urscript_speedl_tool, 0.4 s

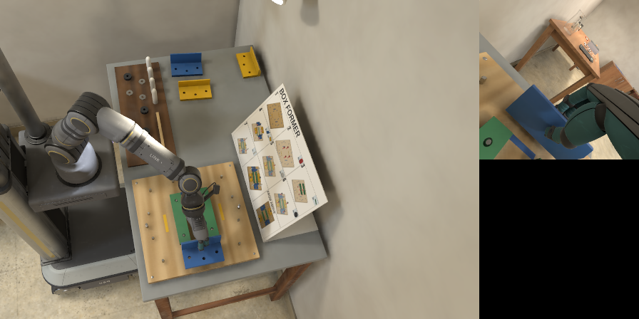R 5 1282 415, 1 100 -6, 25 -6 -97, 7, tips 12 30 104, 19 49 105, 4 49 105. Base. Camera 1375, 8 88 47, 100 -9 0

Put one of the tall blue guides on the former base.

speedl(in_tool([-0.001, -0.001, 0.026, 0.00, 0.00, 0.00]), a=5)
rq_move(255)
set_thumb([0.000, 0.000, 0.000])
set_index([0.000, 0.000, 0.000])
set_middle([0.000, 0.000, 0.000])
set_base([0.000, 0.000, 0.000])
